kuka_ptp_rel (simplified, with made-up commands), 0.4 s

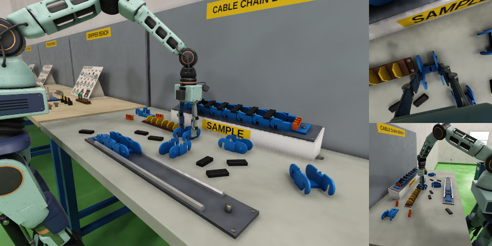R joints 13 58 -30 81 33 49 -52, 526 -310 34, 0 -1 -100, -2 -100 1, 57. Torso joints 427. Base. Camera -60 -866 282, 69 68 -26, 70 -71 2

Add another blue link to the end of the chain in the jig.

PTP_REL {A1 -0.30, A2 -1.66, A3 -0.48, A4 0.55, A5 -0.73, A6 1.04, A7 0.28}
GRIP(47.6)
